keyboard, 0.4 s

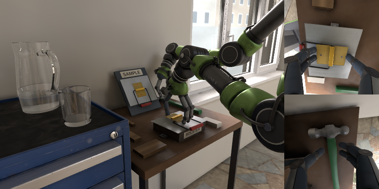R 116 308 1081, 0 100 0, 79 0 61, 36, tips 0 -27 145, 12 26 147, -12 26 146. L 124 296 724, 1 100 -2, -64 2 77, 73, tips 0 45 145, 12 -45 147, -12 -45 146. Base. Camera 360, -1 28 96, 100 2 0

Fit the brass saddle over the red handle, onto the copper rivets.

L> d6 f3 w5 e1 x15
